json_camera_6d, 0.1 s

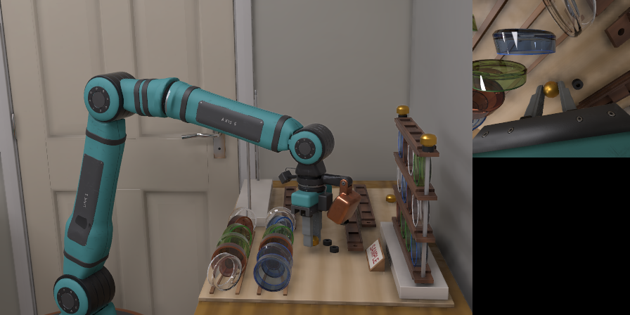R 176 188 1433, 3 97 23, 58 -21 79, 28. Camera 560, -3 -97 -23
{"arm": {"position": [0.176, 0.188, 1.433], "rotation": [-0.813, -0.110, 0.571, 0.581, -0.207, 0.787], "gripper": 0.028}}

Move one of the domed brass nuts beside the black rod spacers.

{"arm": {"position": [0.177, 0.191, 1.435], "rotation": [-0.813, -0.109, 0.571, 0.581, -0.207, 0.787], "gripper": 0.001}}
